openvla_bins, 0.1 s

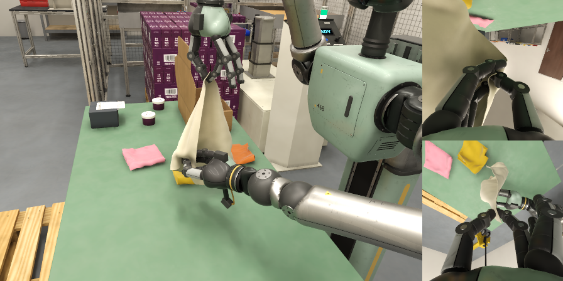R -12 -155 715, -7 90 44, 89 25 -38, 0, tips 0 -3 144, 23 78 145, 0 9 149, -23 78 145. L -60 56 788, -75 -17 64, -66 34 -67, 0, tips 0 1 143, 23 14 139, 0 -11 150, -23 6 144. Base. Camera 587, 4 -88 -48

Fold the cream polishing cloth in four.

128 127 128 127 128 127 0 128 128 128 128 128 128 128 128 128 128 128 128 129 128 126 125 131 126 0 128 128 128 128 128 128 128 128 128 128 128 128 128 128 128
